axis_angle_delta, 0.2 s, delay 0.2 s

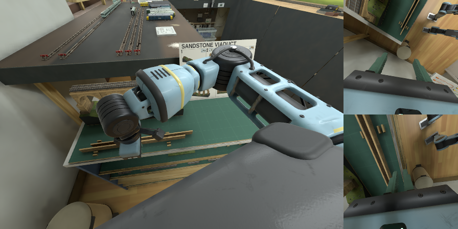R 395 -1 75, 7 -2 -100, -95 30 -7, 14. L 504 248 320, 0 0 -100, -100 0 0, 70. Base. Head -26 50. Camera 188 -33 474, 58 -28 -77, -43 -90 0

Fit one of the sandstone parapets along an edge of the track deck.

right position: 2.8 -0.9 -0.8; rotation: -0.27 -0.96 0.00 16.5
left position: 0.0 0.0 0.0
base: 0.0 0.0 0.0
head: 0.1 0.0
